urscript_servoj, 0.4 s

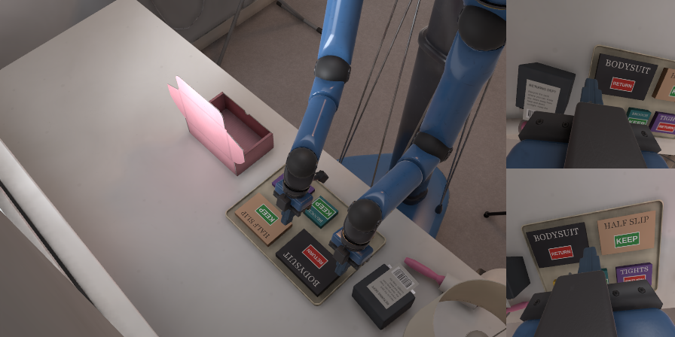R joints -40 30 68 -7 -85 30, 546 138 138, 26 4 -97, 18 -98 0, 0. L joints 16 7 103 2 -95 -6, 511 337 137, 25 5 -97, 17 -99 0, 0. Torso joints 754. Base. Camera 905 728 1455, -23 -50 -84, -84 53 -8
servoj([-0.6982, 0.5285, 1.1885, -0.1303, -1.4896, 0.5153]) # right
rq_move(255) # right
servoj([0.2863, 0.1171, 1.7913, 0.0269, -1.6503, -0.1104]) # left
rq_move(255) # left
set_torso([0.754])
set_base([0.000, 0.000, 0.0000])

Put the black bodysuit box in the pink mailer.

servoj([-0.6983, 0.5294, 1.0209, -0.1374, -1.3242, 0.5464]) # right
rq_move(252) # right
servoj([0.2809, 0.0956, 1.6544, 0.0260, -1.4911, -0.1094]) # left
set_base([0.000, 0.000, -0.0003])
